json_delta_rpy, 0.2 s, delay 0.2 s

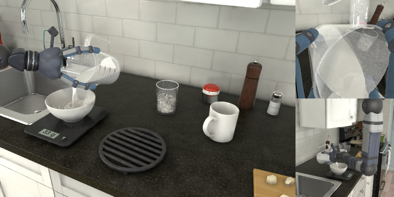R 504 -4 1071, 96 -1 -28, -16 -84 -52, 122, tips 0 -67 148, 79 -4 147, -1 71 150, -61 -3 147. Base. Camera 328 -750 1352, 42 78 -46, 89 -46 2

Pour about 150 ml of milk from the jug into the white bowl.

{"arm": {"position": {"x": -0.6, "y": -0.5, "z": 1.2}, "rotation": {"roll": 0.7, "pitch": -1.2, "yaw": 0.1}, "grip": 0.71, "index": {"index_x": 1.0, "index_y": -0.3, "index_z": 0.0}, "middle": {"middle_x": 0.3, "middle_y": 1.4, "middle_z": 0.0}}}
